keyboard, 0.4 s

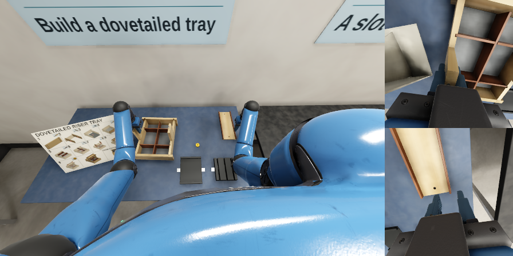R 322 752 470, 0 100 0, 100 0 1, 36. L -360 720 437, 0 100 1, 100 0 -3, 19. Base. Camera 856, 0 84 54, 100 0 0

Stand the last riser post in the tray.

L> z25
